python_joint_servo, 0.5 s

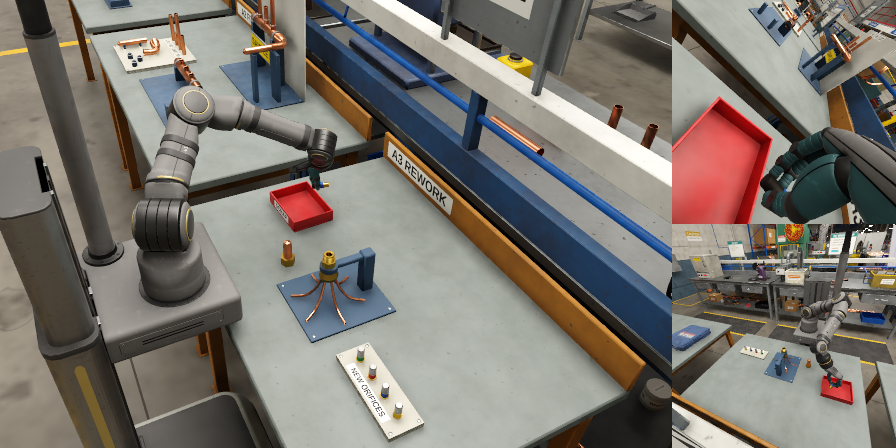R joints 116 -57 115 98 -82 -68 67, 505 223 105, 10 -2 -99, 27 96 0, 10, tips 13 28 104, 20 51 105, 6 50 105. Torso joints 556. Base. Camera -69 -958 1024, 37 69 -63, 89 -45 3
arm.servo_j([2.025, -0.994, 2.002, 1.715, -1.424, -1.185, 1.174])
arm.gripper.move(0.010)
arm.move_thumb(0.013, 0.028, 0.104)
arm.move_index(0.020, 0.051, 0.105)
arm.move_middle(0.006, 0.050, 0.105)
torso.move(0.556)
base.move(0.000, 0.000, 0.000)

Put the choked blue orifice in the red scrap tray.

arm.servo_j([1.903, -0.974, 2.013, 1.795, -1.396, -1.136, 1.155])
arm.gripper.move(0.000)
arm.move_thumb(0.015, 0.045, 0.099)
arm.move_index(0.019, 0.045, 0.103)
arm.move_middle(0.005, 0.041, 0.101)
